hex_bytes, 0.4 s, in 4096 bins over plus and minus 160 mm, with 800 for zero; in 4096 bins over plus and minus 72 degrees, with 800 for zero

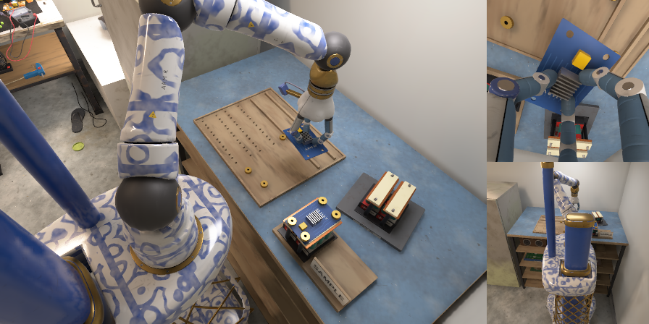R 181 597 553, -2 100 -1, 89 2 45, 29, tips 0 -22 147, 20 11 146, -20 12 146. Base. Camera 1597, 1 79 61, 100 -2 0

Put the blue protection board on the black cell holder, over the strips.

3CBA227EE8037F0347E59800800800800800800800800800800800800
